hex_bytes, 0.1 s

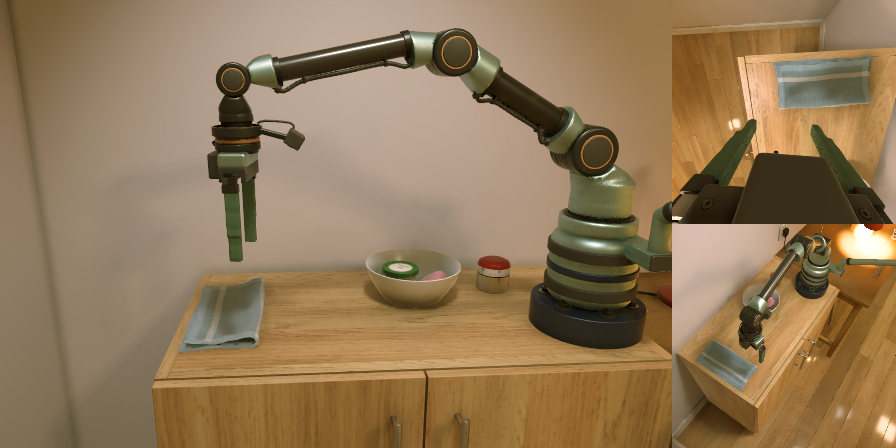R -137 243 757, 1 100 0, 7 0 100, 80. Camera 409, 0 27 96, 100 0 0

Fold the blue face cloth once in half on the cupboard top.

done
